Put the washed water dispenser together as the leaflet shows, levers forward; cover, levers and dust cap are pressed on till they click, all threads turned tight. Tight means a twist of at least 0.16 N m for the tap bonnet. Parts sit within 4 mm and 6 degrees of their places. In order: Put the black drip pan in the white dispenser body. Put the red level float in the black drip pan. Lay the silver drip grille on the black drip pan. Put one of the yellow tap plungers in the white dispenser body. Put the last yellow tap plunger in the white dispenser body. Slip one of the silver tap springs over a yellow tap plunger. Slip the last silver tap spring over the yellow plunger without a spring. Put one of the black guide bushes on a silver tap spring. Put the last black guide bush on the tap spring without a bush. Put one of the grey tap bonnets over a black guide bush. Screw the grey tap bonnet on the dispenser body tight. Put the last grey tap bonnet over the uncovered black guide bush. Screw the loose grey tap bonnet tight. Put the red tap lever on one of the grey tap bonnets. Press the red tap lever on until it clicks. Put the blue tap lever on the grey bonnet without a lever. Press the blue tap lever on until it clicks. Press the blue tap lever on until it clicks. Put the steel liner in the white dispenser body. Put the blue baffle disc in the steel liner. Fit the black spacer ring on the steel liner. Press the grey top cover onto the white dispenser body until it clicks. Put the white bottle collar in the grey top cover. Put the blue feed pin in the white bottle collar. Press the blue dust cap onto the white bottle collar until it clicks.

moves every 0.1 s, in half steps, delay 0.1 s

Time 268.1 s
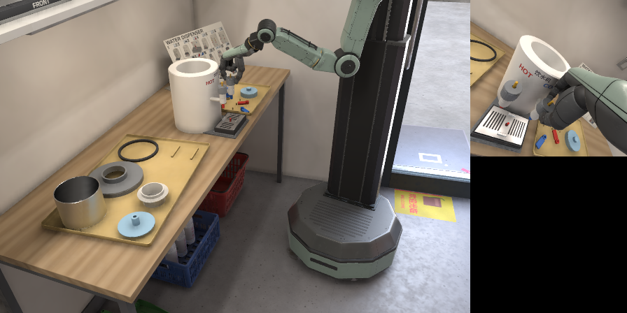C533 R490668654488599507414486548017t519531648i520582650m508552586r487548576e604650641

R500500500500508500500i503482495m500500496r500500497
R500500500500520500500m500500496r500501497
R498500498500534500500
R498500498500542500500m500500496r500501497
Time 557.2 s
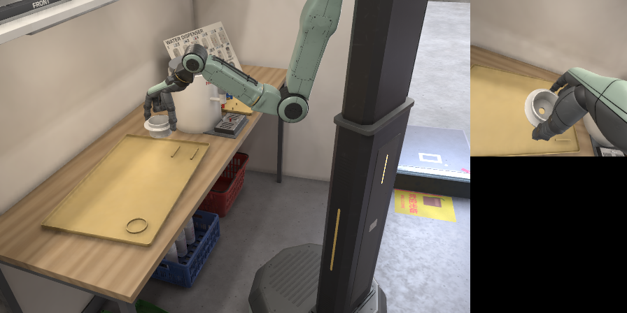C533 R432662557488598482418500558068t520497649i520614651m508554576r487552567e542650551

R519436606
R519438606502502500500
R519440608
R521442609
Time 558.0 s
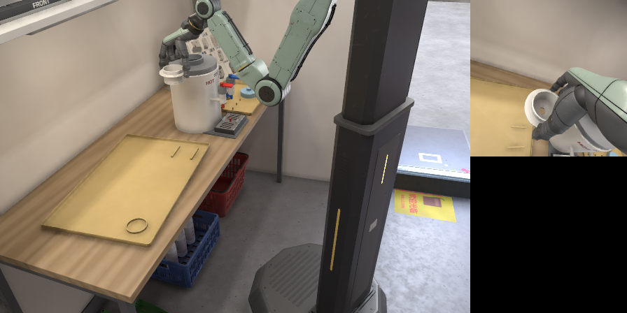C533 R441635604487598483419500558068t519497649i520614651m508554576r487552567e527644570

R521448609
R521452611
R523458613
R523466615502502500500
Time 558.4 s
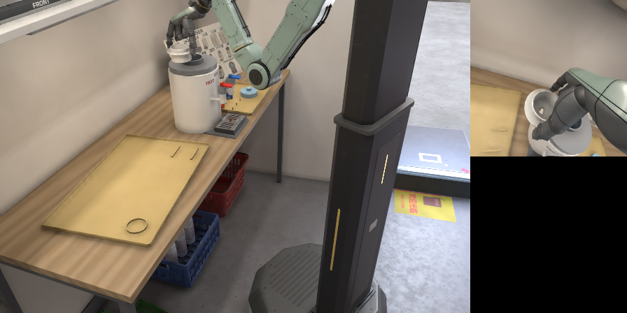C533 R446624629487598482419500559068t520497649i520614651m508554576r487552567e521636586

R521480609
R519498596
R514522572
R509544548
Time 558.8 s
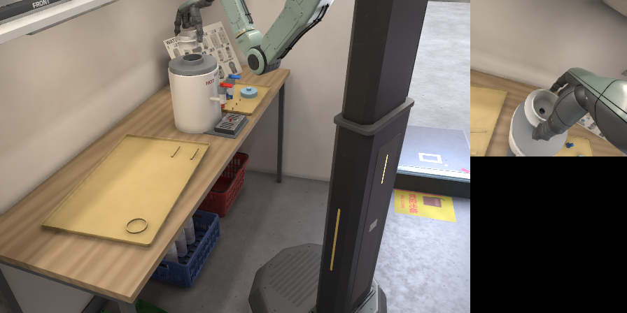C533 R451621652488598483419500559068t519497649i520614651m508554576r487552567e522629601

R505550524
R500542506
R500528500
R500512498
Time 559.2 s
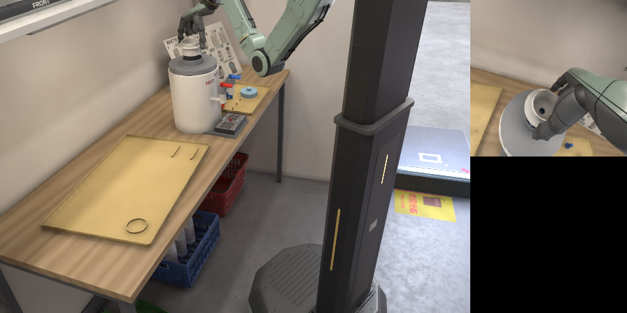C533 R452631657487598483419500559068t520497649i520614651m508554576r487552567e525631601

hold
Rt500518501i501481501
hold
hold
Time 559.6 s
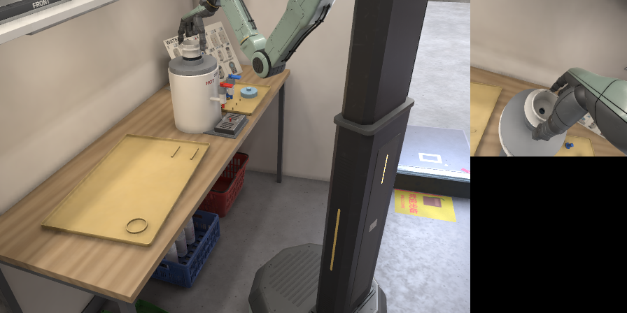C533 R452632657487598483419500559068t519497649i520613650m508554576r487552567e526632600

hold
hold
R502500498504500504500
R504502496510500512500
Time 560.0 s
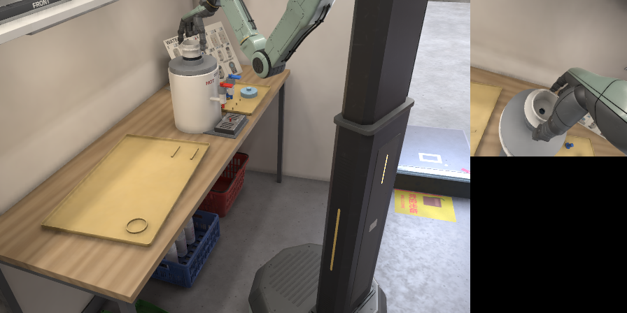C533 R452632657487598484419499559068t519497649i520613650m508554576r487552567e526632600

R506502496512500516500
R508502496514500518500
R506504496512500514500
R504510496506500510500
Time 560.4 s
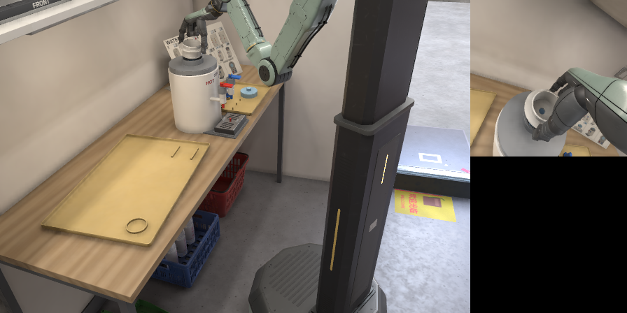C533 R453632656476597494420484558068t519497649i520613650m508554576r487552567e531637594

R504510496504500506500
R506506496
R506504496498500498500
R502506498496500496500
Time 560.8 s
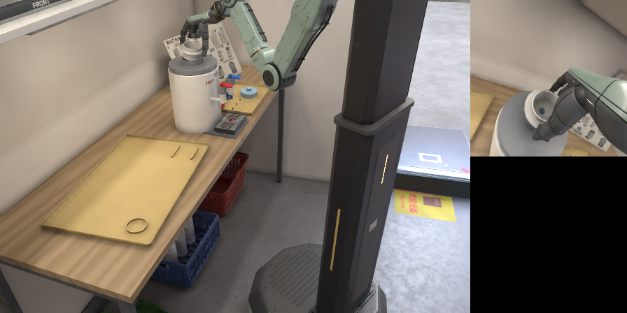C533 R453634656472596496421480558068t519497649i520613650m508554576r487552567e535640590

R498508502496500494500
R496508502494500492500
R496510502494500490500
R496512502494500488500
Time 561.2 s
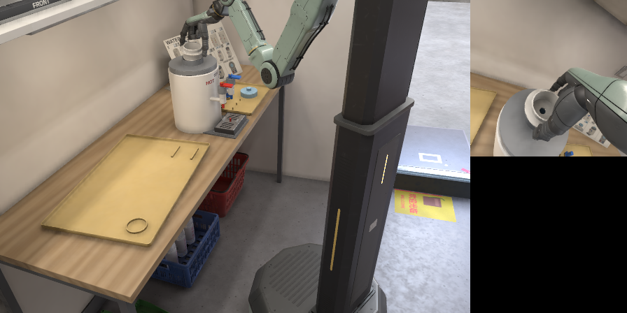C533 R453635656477597492420486559067t519498649i520614650m508554576r487552567e533638592

R494514504492500488500
R494516506492500488500
R494514504492500490500
R496508502494500492500
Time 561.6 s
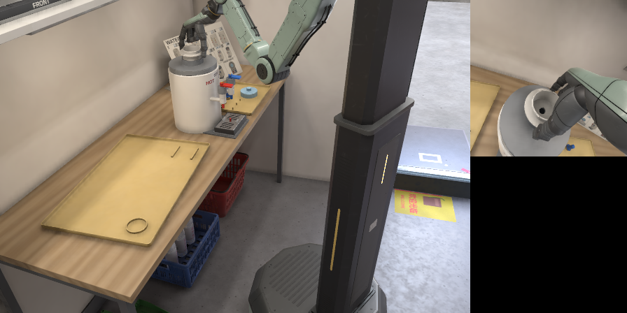C533 R452638657486598486419497559067t519498649i520614650m508554576r487552567e529635595

R498506502
R500508500500500498500
R500510500
R500510500
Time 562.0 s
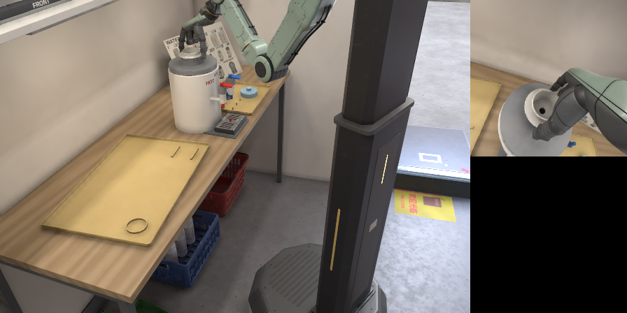C533 R452640657489598484419500559067t519498649i520614650m508554576r487552567e528634596

R500510500
R500510500
R500510500
R500510500
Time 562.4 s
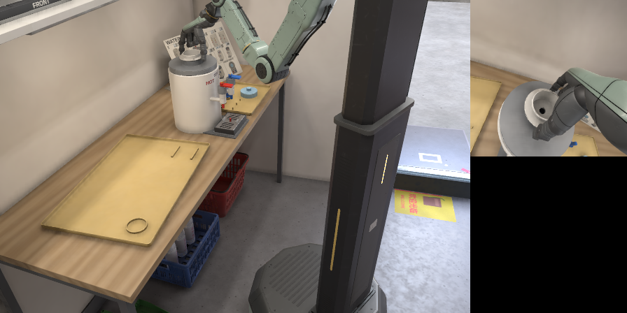C533 R452643657489598484419501559067t519498649i520614650m508554576r487552567e529635596

R500506500
hold
hold
Rt501512502i501487502
Rt500503501i500496501
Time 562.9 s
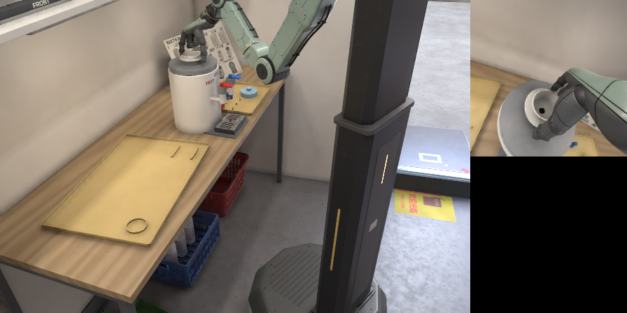C533 R452643657489598484419500559067t519498649i520614650m508554576r487552567e529635595

Rt500500499i500501500
R500498500t500500499
R500482500t500499500
R500464500i500501500
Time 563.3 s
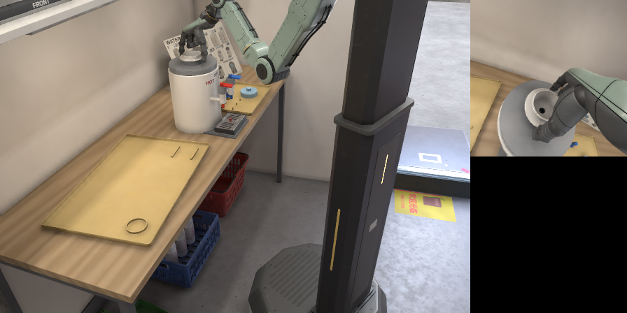C533 R452643657489598484419500559070t519496648i520616650m508554576r487552567e529635595

R500456500t500497501i500503500
R500460500t500494499i500507499m500499504r500498504
R500476498m500500507r500499506
Rt501497499m500500507r500499506
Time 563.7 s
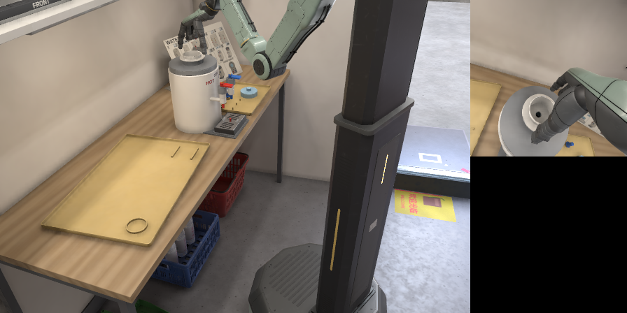C533 R452635657489598484419500559076t519492649i520620649m508553577r487551568e527633598

R500500500m500500507r500499506
Rm500499506r500498505
Rr500498504
Rm500500502r500499503
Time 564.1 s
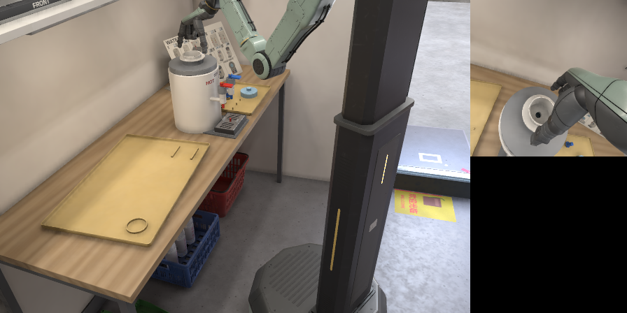C533 R452634657489598484419500559080t520489648i520623649m508553587r487549577e526632599

Rm500500501
hold
R502498508t500507501i500494501
R511492528t500510501i500490501
R523488551500502500500t500512501i500489501
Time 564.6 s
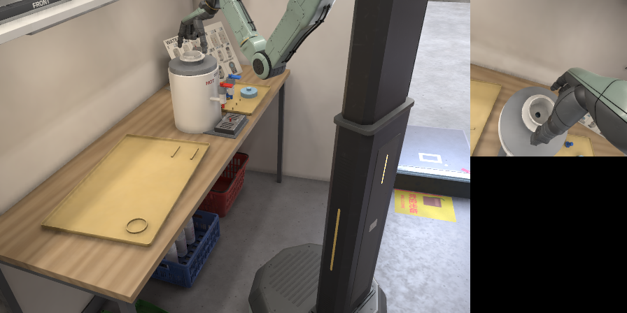C533 R452634657489598484419500559079t520489648i520623649m508552589r487548580e526632599

R538494573498504502500t500511500i500490500
R552510583496508502500t500510500i500490500
R562532582496514504500t500510500i500490500
R564552576496516504500t500511500i500490500
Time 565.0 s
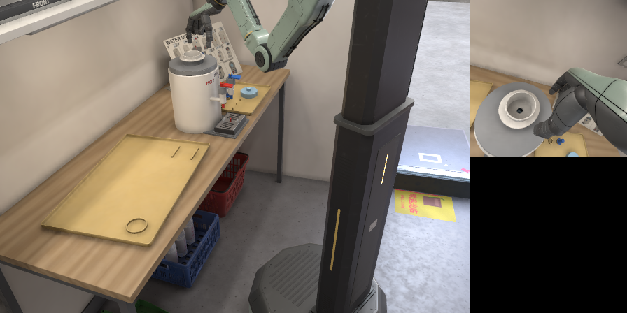C533 R460634672488598483421501562054t520506649i520606650m508552589r487548580e529628607

R564568568496518504500t500510500i500489500
R560576564496522506500t500510500i500489500
R554580565496522506500t500509500i500489500
R550584565496522506500t499509500i500489500
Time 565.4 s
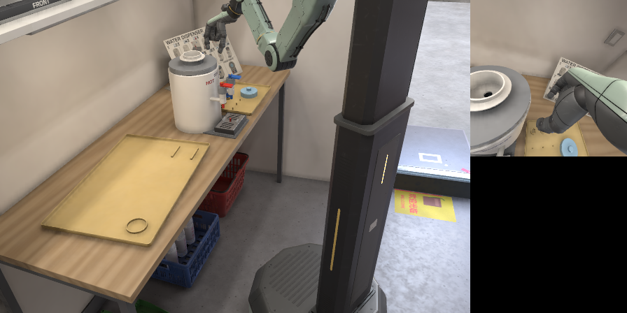C533 R474647688481596481431501572035t520519649i520592650m508552589r487548580e539630609

R546586565498524506500t500510500i500495500
R542586565498524506500t500508500i500494500
R534588565498522506500t500502499i500494499
R528592561498520506500i500498500
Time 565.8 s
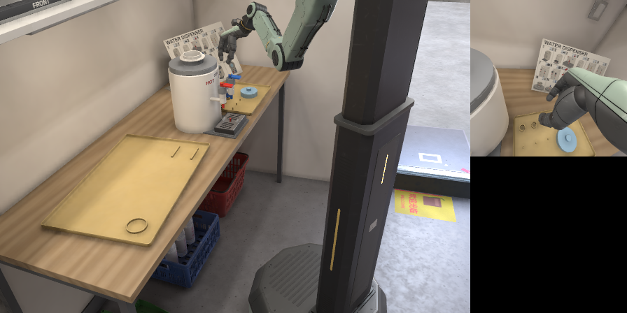C533 R484666703474594481444501583018t519530649i520583650m508552589r487548580e544630611

R521592551500518504500t500499500i500499500
R515588540502516504500t501507499i501494499m500500499r500500499
R509576524502512504500t500499501i500499500m500500499
R504562510502508502500t500501500i500502500m500500501r500500501
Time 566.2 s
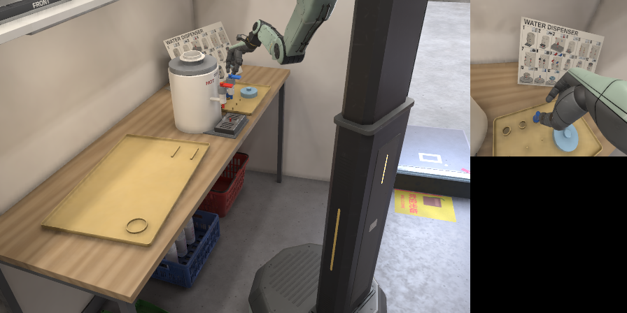C533 R489686715467593482455501589015t520532648i521578650m508552589r487548580e546626617

R500546502r500500501
R498530500t500501500
R498514500
hold
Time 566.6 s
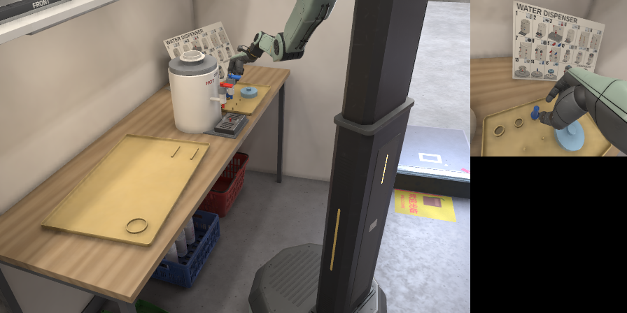C533 R490697716466592484458500591015t520532648i521580650m508552590r487548580e546624619

R500500498
hold
hold
hold
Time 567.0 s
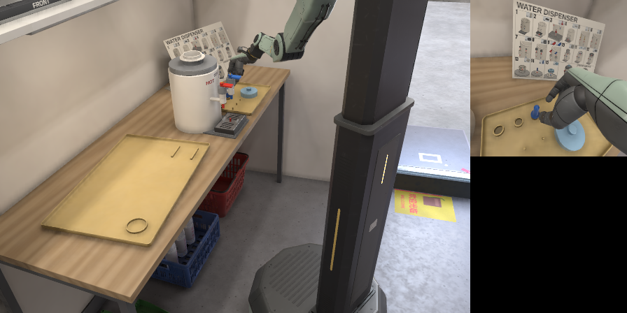C533 R490697716466593484458500591015t520532649i521580650m508552590r487548580e546624619

hold
R490512496
R482524492
R482528490
R486524492
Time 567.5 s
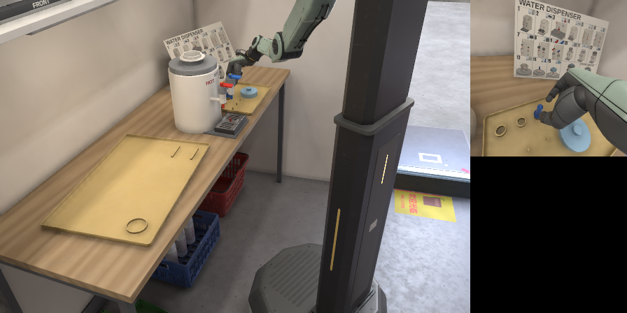C533 R487701715466593484458500591015t520532649i521580650m508552590r487548580e545623619

R488520494
R490516494
R494510496500502500500
hold
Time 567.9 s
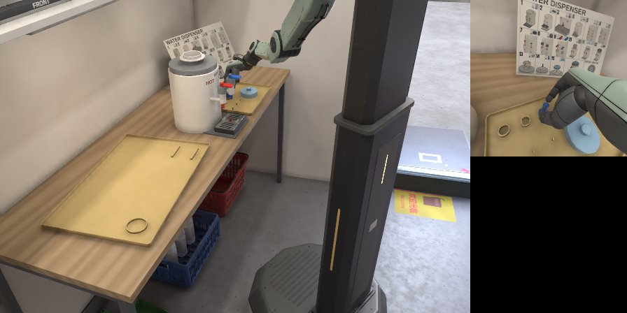C533 R485705714466593484458500591015t520532649i521580650m508552590r487548580e543622620

hold
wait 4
Rt500503500i500497500
R500500502t500505500i500496500
Ri500496500
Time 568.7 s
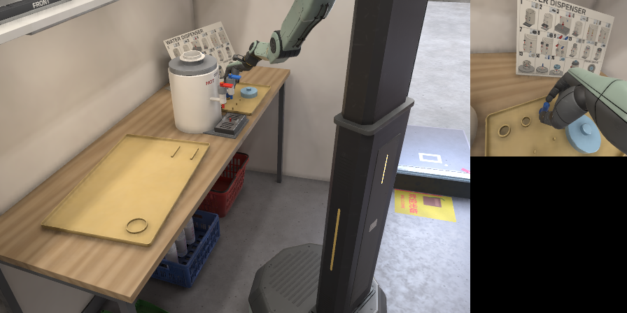C533 R484705713466593484458500591014t520533649i521579650m508552590r487548580e543622620

Rt499504500i500496500
Rt499504500i500496500
Rt500504500i501496500
Rt500504500i500495500
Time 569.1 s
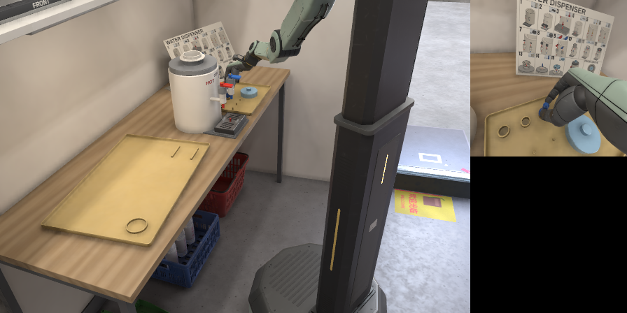C533 R484705714466593484458500591005t519539649i521574650m508552590r487548580e543622621

Rt501500500i500499500
Rt501505498i501495498m500500499r500500499
Rt501510497i502491497m500499496r500500496
Rt501513496i502489496
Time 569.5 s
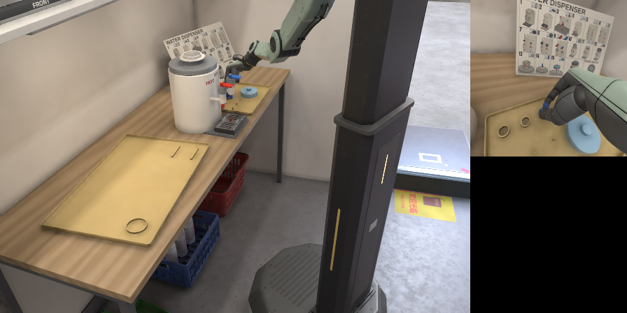C533 R484705714466593484458500591003t520540649i521572650m508552590r487548580e543622621

Rm500500496r500500496
R500490500i501489497m500500496r500500497
R500476500m500500496r500500497
R500464500m500500496r500500497
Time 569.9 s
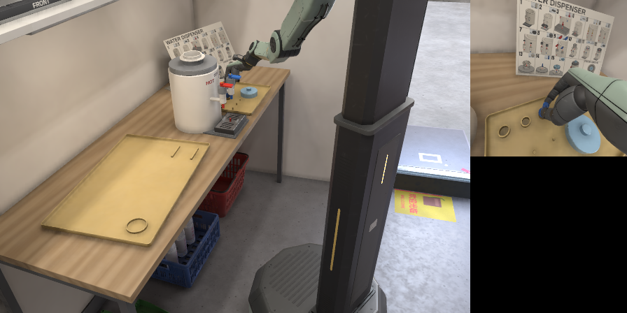C533 R484705714466593484458500591001t519542648i522571650m508552584r487548575e543622620

R500454500i502489496m500500496r500501497
R500444494m500500496r500501497
R500430488
R500420482m500501497r500501497
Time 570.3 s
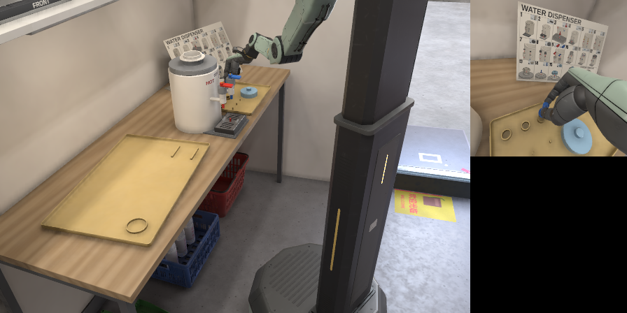C533 R484694713466593485459500591001t519542648i522571650m508552579r487549571e544627615

R499416476
R497414468
R495412458m500501499r500502499
R493406450
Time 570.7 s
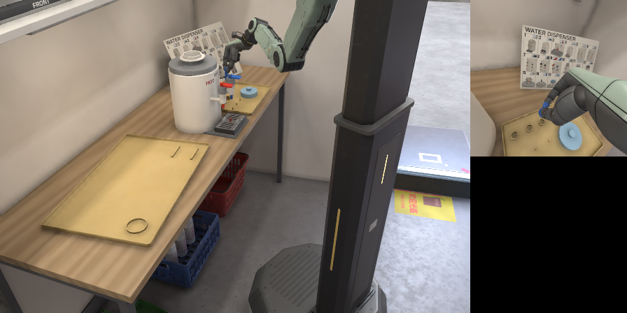C533 R484676708466593485459499591001t519542648i522571650m508553576r487550568e545632609

R492404440
R490404434498500500500
R488402432
R488402432
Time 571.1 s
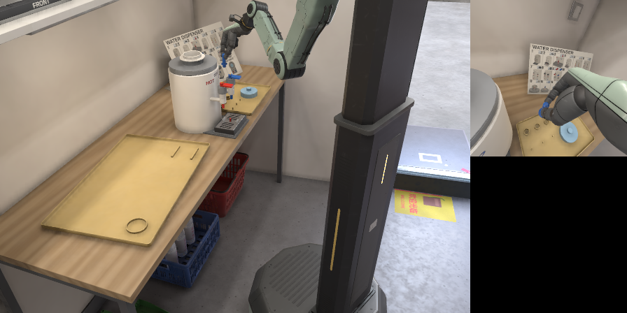C533 R483658697466593486459499591002t519542648i522571650m508554576r487552567e545636602

R482404432
R470408433
R454416429
R438430426
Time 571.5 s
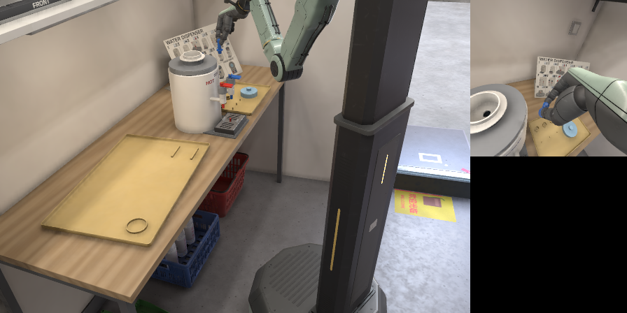C533 R479634680465593486460499592002t519542648i522571650m508554576r487552567e541636601

R426446428498500498500
R418462430
R422480438
R435500452
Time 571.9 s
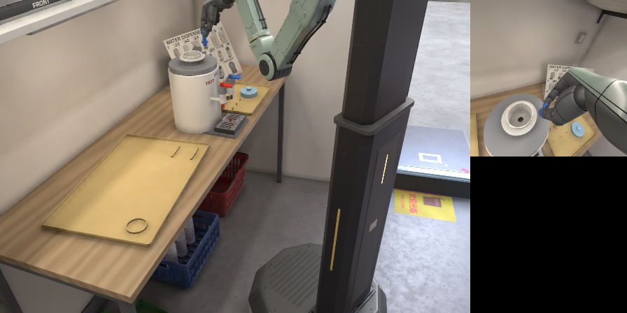C533 R466622666466593486460499592002t519542648i522571650m508554576r487552567e530634599

R455516467
R478528485
R492536494
R498538500
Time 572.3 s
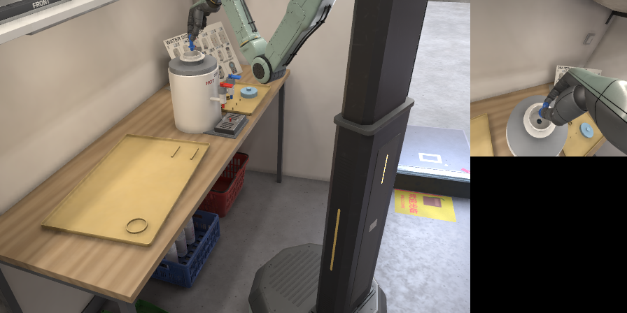C533 R453624656466593485460500592002t519542648i522571650m508554576r487552567e526635594

R500536500
R500534500
R500528500
hold
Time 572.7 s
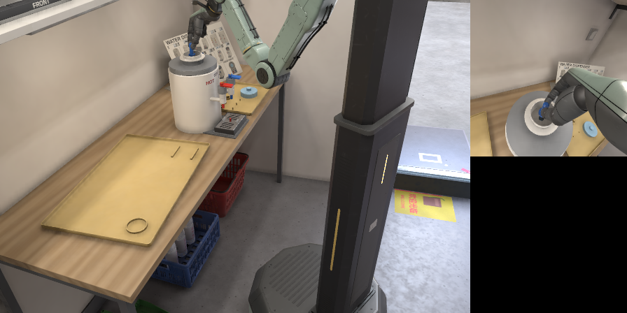C533 R452632656466593485460500592002t519542648i522571650m508554576r487552567e529638590

R502502500
hold
hold
hold
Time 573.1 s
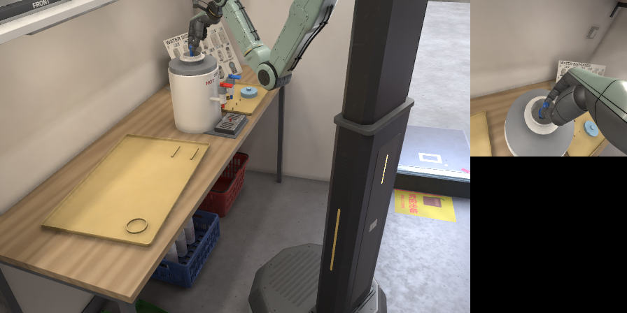C533 R453634656466593485460500592002t519542648i522571650m508554576r487552567e530639589

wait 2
R500502500
R500506500
R500510500500500502500
R500510500t503511497
R500512500
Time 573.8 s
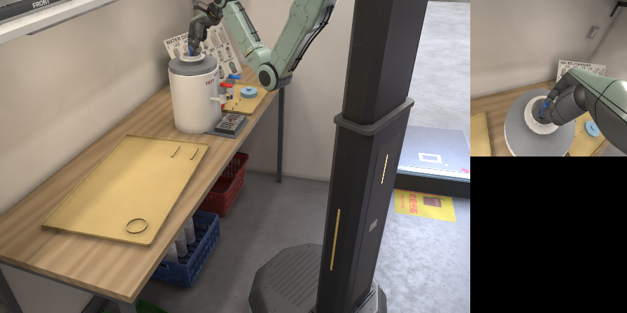C533 R452635656465593485460500592002t519542648i522571650m508554576r487552567e531639589

R500512500
R500510500
R500510500
R500510500
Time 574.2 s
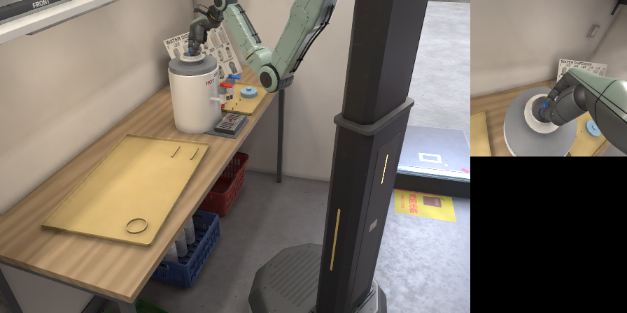C533 R452638657465593485460500592002t520541648i522571650m508554576r487552567e532640588

R500510500
R500512500
R500512500
R500508498
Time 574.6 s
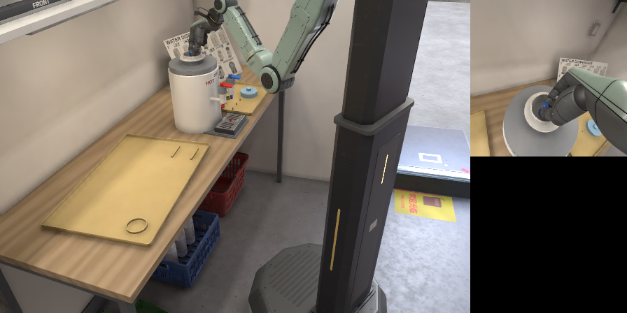C533 R452640657465593485460500592002t520541648i522571650m508554576r487552567e533641587

hold
R500500500
hold
hold
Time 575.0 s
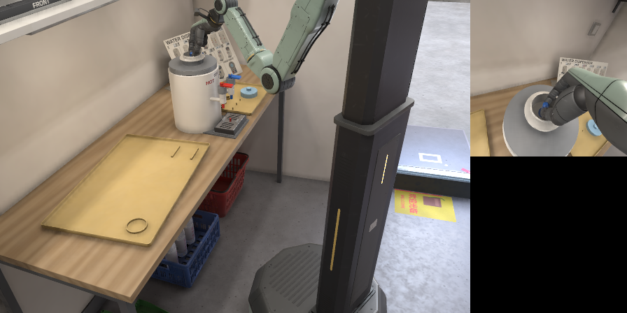C533 R453641656465593485460500592002t520541648i522571650m508554576r487552567e533641586

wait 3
R500498500t501506498i501494498
Rt500501500i500499500
Rt500499500i500501500
R500496500
R500484500t500499500i500501500
